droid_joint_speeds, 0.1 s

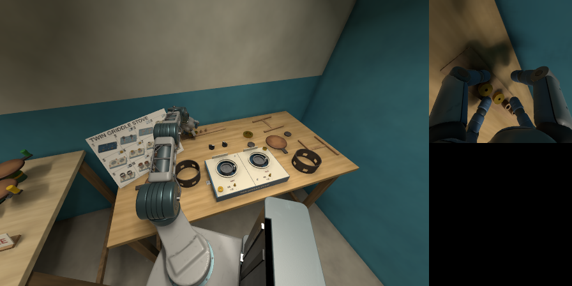R joints 40 33 66 44 11 41 53, 332 -751 41, 0 -50 -87, -71 -61 35, 62, tips 0 -40 158, 40 0 157, 0 41 157, -40 0 157. Torso joints 595. Base. Head -77 42. Camera -41 82 724, 17 -72 -67, -97 -22 0

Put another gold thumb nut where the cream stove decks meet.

[-0.17, 0.22, -0.08, 0.22, -0.08, -0.14, -0.01, 0.70, 0.000, 0.065, -0.005, -0.061, 0.000, 0.000, 0.000, -0.056, 0.000, 0.061, 0.000, 0.000, 0.000, 0.000, 0.000, 0.00, 0.00, 0.00]
